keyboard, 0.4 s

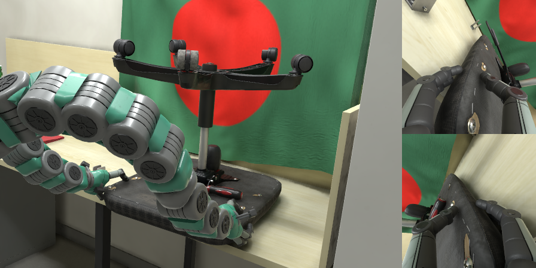R 159 537 1145, 45 34 82, 37 77 -52, 43, tips 0 -28 146, 12 21 147, -12 45 147. L -234 538 1361, 53 34 78, 63 -77 -9, 39, tips 0 28 146, 12 -20 147, -12 -36 147. Camera 591, 2 25 97, 100 -7 0

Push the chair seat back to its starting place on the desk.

R> x43 thumb 0 35 -16 index 0 -21 -11 middle 0 -27 -4 L> x5 index 0 7 0
